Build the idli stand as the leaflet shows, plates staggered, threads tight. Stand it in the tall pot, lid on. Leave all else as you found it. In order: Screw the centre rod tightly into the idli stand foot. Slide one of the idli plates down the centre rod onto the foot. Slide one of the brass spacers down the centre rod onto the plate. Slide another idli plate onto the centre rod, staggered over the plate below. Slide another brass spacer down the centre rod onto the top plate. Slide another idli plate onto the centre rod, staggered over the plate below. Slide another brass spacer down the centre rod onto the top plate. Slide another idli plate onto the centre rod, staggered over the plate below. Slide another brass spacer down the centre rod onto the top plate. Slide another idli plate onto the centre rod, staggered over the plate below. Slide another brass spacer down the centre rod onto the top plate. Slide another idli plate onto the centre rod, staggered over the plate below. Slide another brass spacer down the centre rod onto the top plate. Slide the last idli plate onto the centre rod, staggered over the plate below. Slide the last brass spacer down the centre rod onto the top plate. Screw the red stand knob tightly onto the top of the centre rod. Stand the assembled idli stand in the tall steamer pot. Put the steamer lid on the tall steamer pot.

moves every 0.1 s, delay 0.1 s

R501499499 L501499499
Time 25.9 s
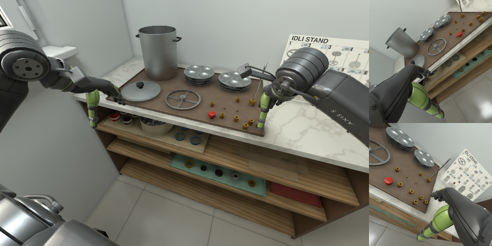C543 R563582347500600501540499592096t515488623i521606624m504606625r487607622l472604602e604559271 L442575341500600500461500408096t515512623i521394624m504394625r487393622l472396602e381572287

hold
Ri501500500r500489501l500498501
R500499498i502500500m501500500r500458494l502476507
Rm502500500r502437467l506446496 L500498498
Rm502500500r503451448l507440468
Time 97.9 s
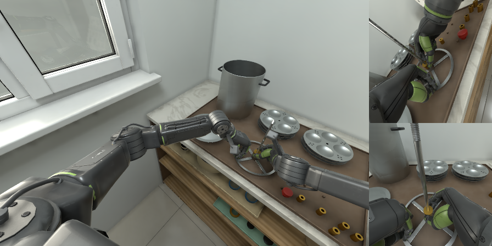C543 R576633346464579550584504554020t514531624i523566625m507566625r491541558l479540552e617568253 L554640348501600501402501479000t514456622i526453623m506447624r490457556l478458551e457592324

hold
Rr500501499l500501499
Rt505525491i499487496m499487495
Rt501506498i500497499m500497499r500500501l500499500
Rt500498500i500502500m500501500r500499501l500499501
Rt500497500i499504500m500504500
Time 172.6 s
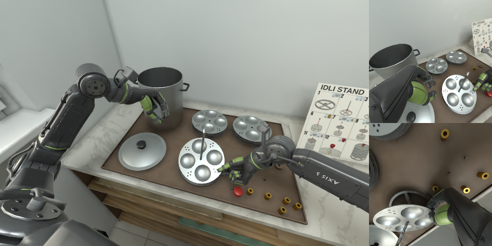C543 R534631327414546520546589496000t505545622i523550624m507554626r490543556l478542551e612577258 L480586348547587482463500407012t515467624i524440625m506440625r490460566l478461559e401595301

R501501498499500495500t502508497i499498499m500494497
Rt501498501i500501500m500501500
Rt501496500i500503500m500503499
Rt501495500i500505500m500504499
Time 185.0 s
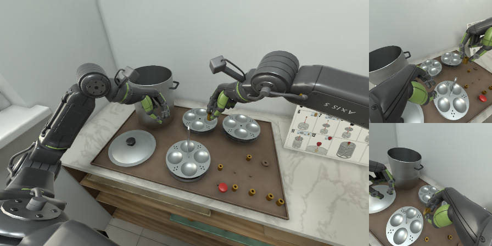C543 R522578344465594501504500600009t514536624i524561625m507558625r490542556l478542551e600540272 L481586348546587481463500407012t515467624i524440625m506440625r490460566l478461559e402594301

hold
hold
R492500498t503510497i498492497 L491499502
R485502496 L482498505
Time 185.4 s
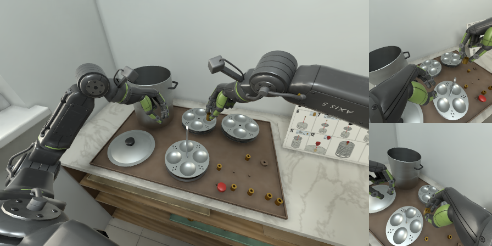C543 R521578344465594501504500600009t514535624i524561625m506558625r490542556l478542551e599540272 L480586348547586481463500407012t515467624i524440625m506440625r490460566l478461559e402595301

R479503495 L476498506
R477503495t502507498i499495498m501500500 L474499507
R481502496 L479499506
R488501497 L487499503
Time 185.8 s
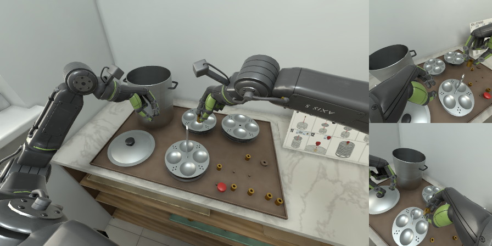C543 R513579343465594501504500600009t515535624i524561625m506557625r490542556l478542551e594539276 L470586351547586481463500407012t515467624i524440625m506440625r490460566l478461559e397594297

R496500498 L495499501
hold
hold
R500499498
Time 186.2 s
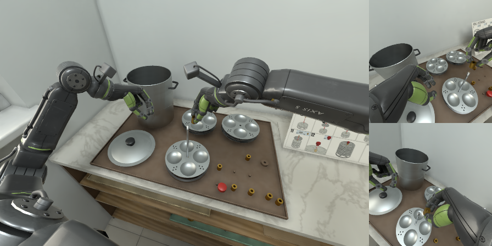C543 R510580342465594501504500600010t515535624i524561625m507558625r490542556l478542551e592539277 L466586352546586481463500407012t515467624i524440625m506440625r490460566l478461559e396594295

hold
hold
hold
hold
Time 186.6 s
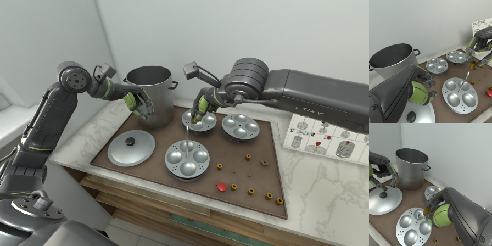C543 R509580342465594501504500600010t515535624i524561625m507558625r490542556l478542551e592539277 L466586352546587481463500407012t515467624i524440625m506440625r490460566l478461559e396594295

hold
hold
R501499499 L501498498
L502498498
R501499498
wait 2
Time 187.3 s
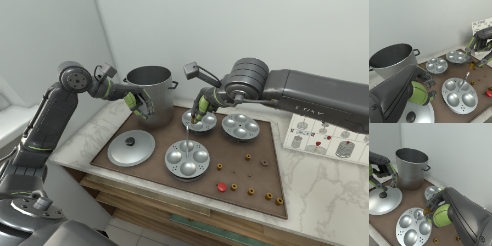C543 R509580342465594501504500600010t515535624i524561625m507558625r490542556l478542551e592539277 L467586352546587481463500407012t515467624i524440625m506440625r490460566l478461559e396594296

hold
R493499497502500497500
R486500495503500495500
R486501495502500496500
R491503496501500497500
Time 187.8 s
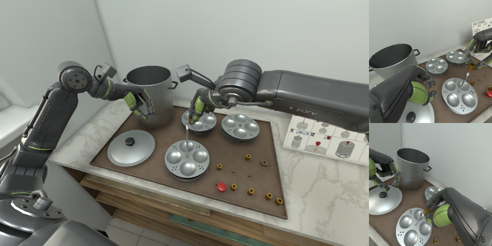C543 R506580341469595503504498600010t515535624i524561625m507558625r490542556l478542551e589538278 L467586352546587481463500407012t515467624i524440625m506440625r490460566l478461559e396594296

R497504497501500499500
R501504498
R502503498
hold
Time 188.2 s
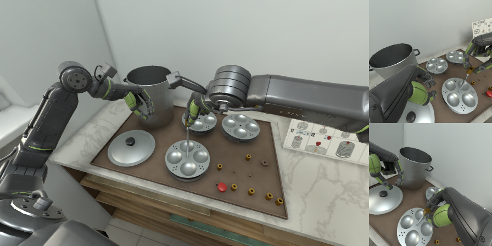C543 R504582341471596504504497600010t515535624i524561625m507558625r490542556l478542551e587538279 L467586352546587481463500407012t515467624i524440625m506440625r490460566l478461559e397594296

hold
hold
hold
R501504499
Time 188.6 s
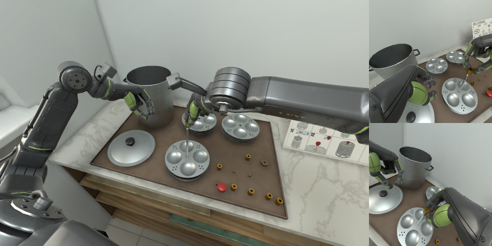C543 R504583341471596504504497600010t515535624i524561625m507558625r490542556l478542551e587538280 L467586352546587481463500407012t515467624i524440625m506440625r490460566l478461559e396594296

R501512499
R501525498
R501537498
R501546498
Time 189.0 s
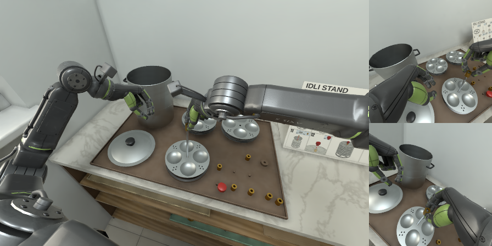C543 R504589341471596504504497600010t515535624i524561625m507558625r490542556l478542551e587542280 L467586352546587481463500407012t515467624i524440625m506440625r490460566l478461559e396594296

R500550498
R500550498
R501547499
R501538498
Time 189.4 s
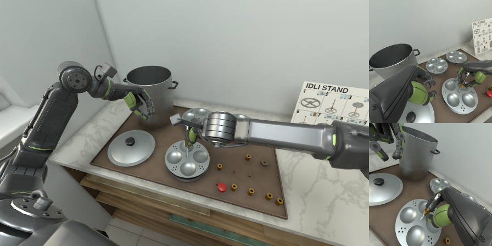C543 R504611341471596504504497600010t515535624i524561625m507558625r490542556l478542551e587554282 L467586352546587481463500407012t515467624i524440625m506440625r490460566l478461559e396594296

R501527498
R500517498
R500510499t500505499i499495499
R501504499t500502500i500498500
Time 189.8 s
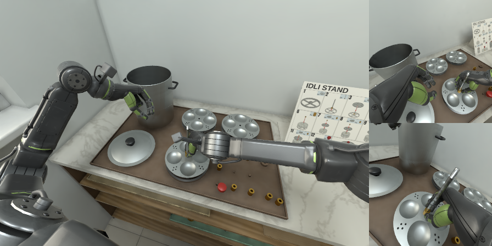C543 R504625341471596504504497600010t515535624i524561625m507558625r490542556l478542551e586563282 L467586352546587481463500407012t515467624i524440625m506440625r490460566l478461559e396594296

Rt500499500i500501500m500501500
Rt501497500i500503500m500504500
Rt501495500i500505500m500506500
Rt500493500i500507500m500508500r500500503l501498502
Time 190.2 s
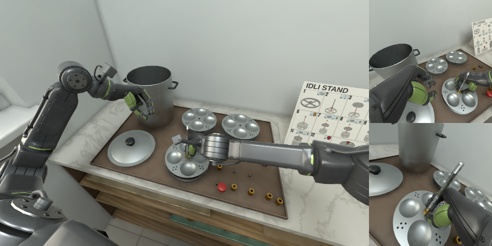C543 R504626341471596504504497600013t515533625i524563625m507559625r490542556l478542551e586564282 L467586352546587481463500407012t515467624i524440625m506440625r490460566l478461559e396594296

Ri500502500m500505500r500499504l500499503
Rr500498507l501498505
Rl500500504
Rr500501503l500500502
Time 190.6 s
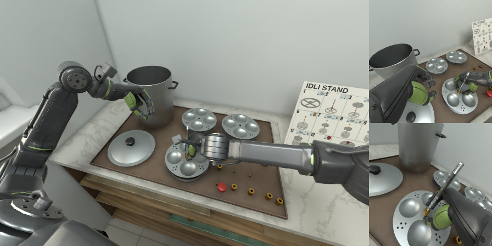C543 R504626341471596504504497600025t515527625i524567625m507567625r490541561l478540554e586564282 L467586352546587481463500407012t515467624i524440625m506440625r490460566l478461559e396594296

Rr500500502l500500502
Rr500500502
hold
R502497499r500499501l500500501
R508493498
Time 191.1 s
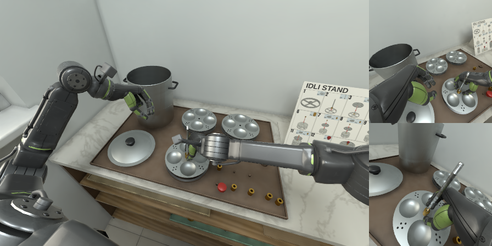C543 R504626341471596504504497600025t515527625i524567625m507567625r490541565l478540558e586564282 L467586352546587481463500407012t515467624i524440625m506440625r490460566l478461559e396594296

R515488498500501501500t500501500l501499501
R519488501499505503500t501506499i500498500m499497499
R519490504496511507500t500503500i500497500m500497500 L502499499
R518493509493520513500t500504499m500498499 L510501501500498500500
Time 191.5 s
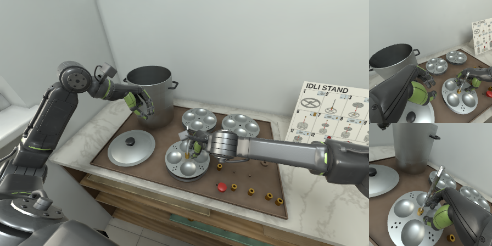C543 R510622341469595505507497600023t515528624i524566625m507566625r490540566l479539559e590561280 L467586352546587481463500407012t515467624i524440625m506440625r490460566l478461559e396594296

R516496514491528518500t500499500i500499500m500501500 L520503504500495500500
R516499516490532520500t500499500m500500501 L535506509501490500500e518505517
R516500517490533521500m500500501 L548510514501486500500e531509525
R516499516490533521500m500499500 L557512518500484499500e543512529
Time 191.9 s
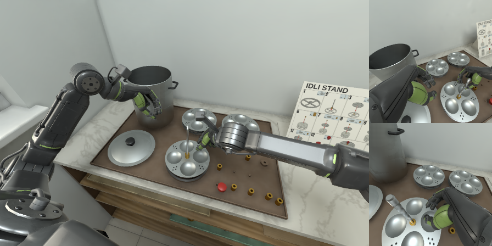C543 R516620347449585509543516589019t515530624i524564625m506565625r490540566l479539559e594567277 L476588355548587485470500404012t515467624i524440625m506440625r490460566l478461559e401594300

R516499516489533521500 L561513520500482499500e553514529
R515499516489533521500 L560515525501481500500
R514498515490533521500 L556516531501481500500
R514498515490533521500 L550518538501481499500
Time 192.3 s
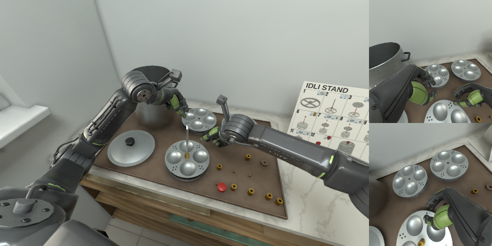C543 R522620356432568527569548554019t515530624i524564625m506564625r490540566l479539559e592573276 L501595366550587498496500400012t515467624i524440625m506440625r490460566l478461559e422600312

R513499515490533521500 L543521544501481499500
R512498515489533521500 L534523551500480500500
R512498515489533521500 L524523555500480500500
R511498515490532520500 L510522556501480500500
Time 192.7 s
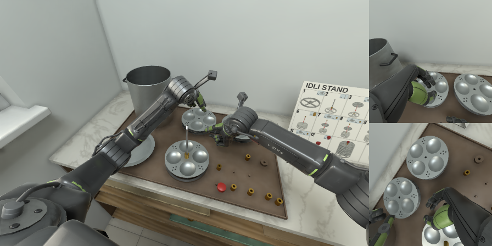C543 R528619364433552552565576508019t515530624i524564625m506564625r490540566l479539559e589578276 L519605386548587512524499403012t515467624i524440625m506440625r490460566l478461559e447600318

R509499513491530518500 L497521554501481500500e529484508
R508500511492526516500 L489518548501484499500e522482508
R505502510494521514500 L484516539501487499500
R503507509496515509500 L482518524500491500500
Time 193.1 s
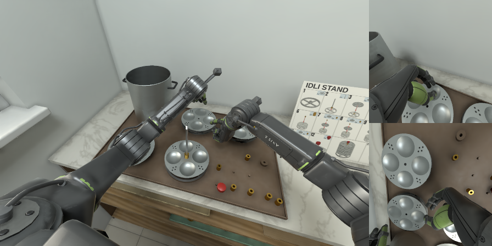C543 R533619371448544573536589472019t515530624i524564625m506564625r490540566l479539559e584580278 L520615410544587525549500413012t515467624i524440625m506440625r490460566l478461559e460594322

R501512507497509505500 L482520511500495500500
R500512504499504503500 L485517502
R498510502 L489511498500499500500
R499506500 L494504497
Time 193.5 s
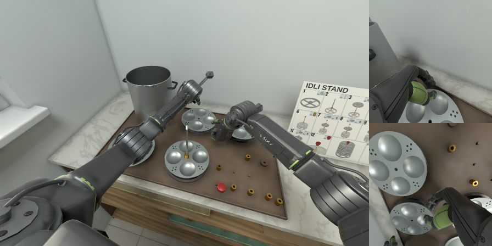C543 R534624375455542579521591463019t515530624i524564625m506564625r490540566l479539559e580583278 L513623417541587528556500417012t515467624i524440625m506440625r490460566l478461559e461594322

R500501499
hold
hold
hold
hold
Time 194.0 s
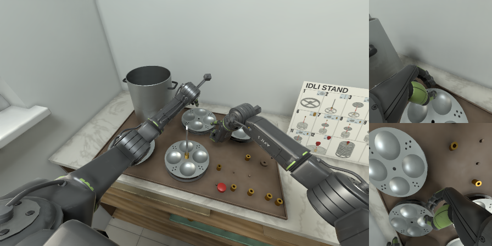C543 R534626376455542579521591464019t515530624i524564625m506564625r490540566l479539559e579583279 L511624416541587528556500417012t515467624i524440625m506440625r490460566l478461559e459595321

L501504499500499500500
L502510499
L502511498
L500508498
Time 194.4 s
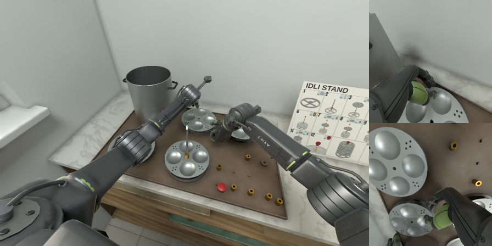C543 R534625376455542579521591464019t515530624i524564625m506564625r490540566l479539559e579583279 L512627416541587528557500418012t515467624i524440625m506440625r490460566l478461559e460595321

L500506499
L500505499
L500502498
L500500498
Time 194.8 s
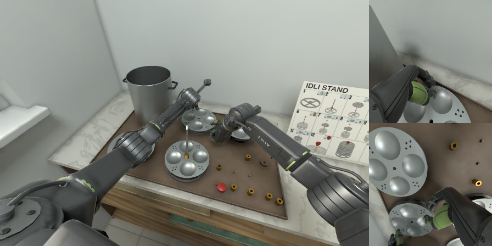C543 R533625376455542579521591464019t515530624i524564625m506564625r490540566l479539559e579583279 L512631416541587529557500418012t515467624i524440625m506440625r490460566l478461559e461596320

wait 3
L501500498
L501502498
L500503498
L500502498
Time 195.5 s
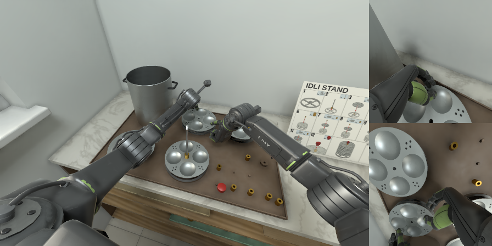C543 R533625376455542579521591464019t515530624i524564625m506564625r490540566l479539559e579583279 L512632416541587529557500418012t515467624i524440625m506440625r490460566l478461559e461597320

hold
hold
hold
L500501499
L500503499
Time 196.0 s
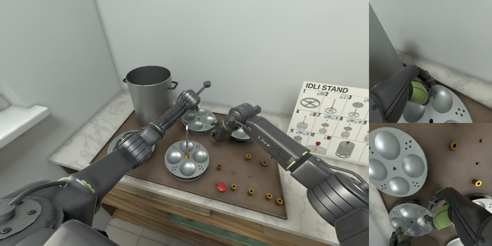C543 R534625376455542579521591464019t515530624i524564625m506564625r490540566l479539559e579583279 L512632416541587529557500418012t515467624i524440625m506440625r490460566l478461559e461597320

L501503498
L501503498
hold
hold
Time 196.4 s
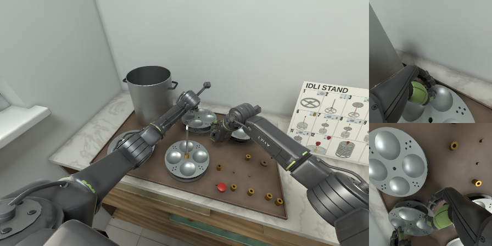C543 R534625376455542579521591464019t515530624i524564625m506564625r490540566l479539559e579583279 L512633417541587529557500418011t515466624i524440625m507439625r490460566l478461559e461597320

hold
R497502503500501500500 Lt499502501m499501500
R493505508
R491504510e483493509
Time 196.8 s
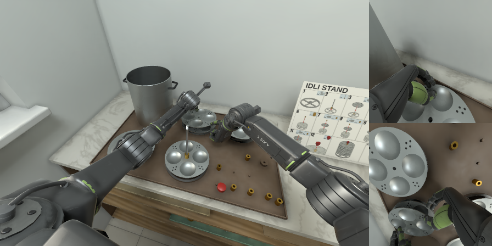C543 R533626377456542579521591463019t515530624i524564625m506564625r490540566l479539559e578583280 L512634417541587529557500418011t516466624i524440625m506439626r490460566l478461559e461597320

R492503510t500504500i500495500m500495500e484489509 L500502498
R494501510e483489509
R496500509t500504500i500495500m500495500e483492507 Lt499503500
R498500504t500504500i500495500m500495500e489496504 Lm500501499
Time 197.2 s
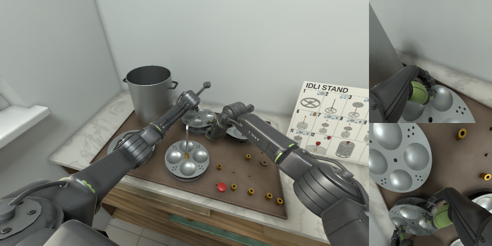C543 R529628382456542579521591463013t515532624i524560625m506560625r490540566l479539559e571579283 L512633417541586529557500418011t516466624i524440625m506440626r490460566l478461559e461597320

Ri500495500m500495500 Lt498503500
R501498498500501500500t500504500i500494500m500495500 Lm501501500
Rt500504500i500494500m500495500 L501501498m501500500
Rt500504500 L500495498
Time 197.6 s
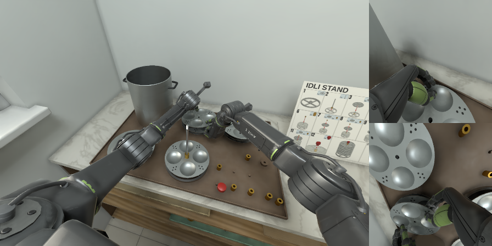C543 R529628383456542579521591463003t515537624i524554626m506554626r490540566l479539559e569578284 L512633417541587529557500418011t516466624i524440625m506440625r490460566l478461559e461597320

Rt500501500i499498499m500499499 L500489498
Rt501515494i497492496m499493495r500501499l500501499 L500484498t499502501
Rt503528486i496486493m498487492r500500497l500500498 L500484498t500499500
Rt505536480i495481491m498483490l501500497 L500490498t501498500
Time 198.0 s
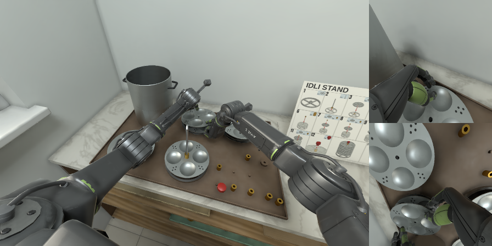C543 R529628383457542579521591463000t515539624i524552626m506552625r490540566l479539559e569578284 L512630416541587528557500418014t514469625i524440625m507440625r490460566l478461559e461597320

Rm500483490r500500497l501500497
Rt505533481r500500497
Ri495481490r500500497l500500498
Rr500500497l500500498 L501497499
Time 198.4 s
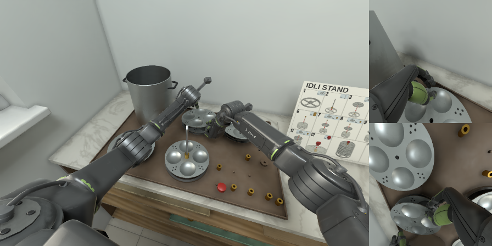C543 R529628383457542580521591463000t515541623i524551626m506552625r490540561l479539555e569578284 L512628416541587529557500418012t515467624i524440625m507440625r490460566l478461559e461596320

L506490500
Rt505532482r500501497l500501498 L513483499
L516477492500503500500e506490504
R501498498501500501500 L516475481500506500500e497497502
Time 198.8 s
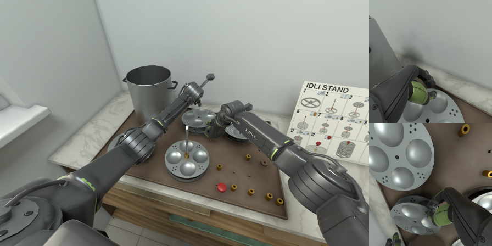C543 R529628383457542579521591463000t515541623i522551625m506552625r491540558l479540553e569578284 L516623416541587528556500417012t515467624i524440625m507440625r490460566l478461559e463594321

R501494497504500502500t504532482r499501499l500501499 L515470467500511500500
R501489495508500504500e520499496 L513469454500515500500
R502481494513500507500 L506468446500517500500
R503473494517500510500i496481490r500501499l500501499 L499470442500519501500
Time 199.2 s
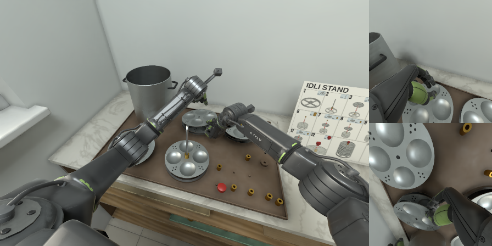C543 R529625383455533583517594471000t515541623i522551625m506551625r490541557l478541552e574578282 L522610401546586521541500409012t515467624i524440625m507440625r490460566l478461559e458596321

R501468497518499510500 L486475443500519501500e463509494
R500465500516499509500 L473480445499519500500e454507492
R500467499512497508500t504534481i495483491r500501499 L462484450499519500500
R504471496509492506500 L455485455499519500500
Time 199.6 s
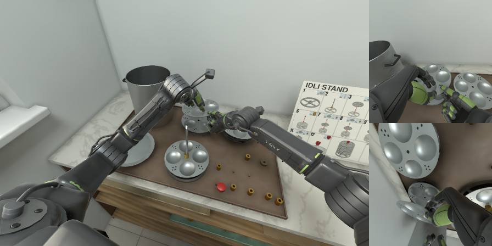C543 R529610383451506587503600495000t515540623i524550625m506551624r490542556l478542551e586580277 L514600377550586508514501401012t515467624i524440625m507440625r490460566l478461559e441601318

R513474486505485503500 L450485461499518501500
R521475476502479502500 L447485467499518501500
R526475469501474501500 L448485474499517500500
R527474466501471501500 L449485480500515500500
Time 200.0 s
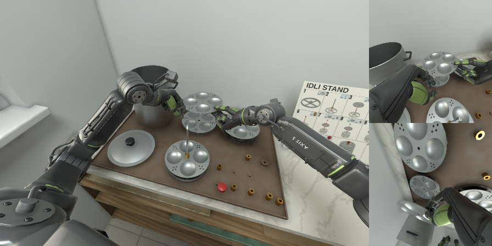C543 R535599375431499573499600501000t515540623i524550625m506551624r490543555l478542551e597579271 L493593361550587494488500401012t515467624i524440625m507440625r490460566l478461559e417599309

R526473466501471501500 L454487484500514500500
R526473467501471501500 L460489487499512500500
R524475468500473500500 L467490490499509500500
R522478471500475500500 L475492491500507500500
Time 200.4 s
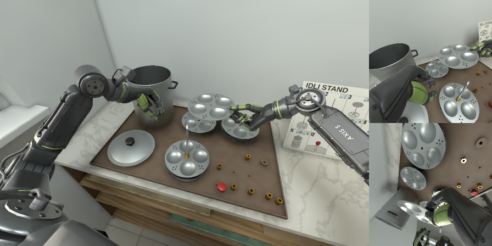C543 R546587360407498538499600501000t515540623i524550625m506551624r490543555l478542551e604576266 L473588354548586485469500405012t515467624i524440625m507440625r490460566l478461559e399594299

R519480474500477501500 L483494493500505501500
R516482477500480501500 L489496495500503501500
R511485481500483501500 L494497497500502500500
R506488484500486501500
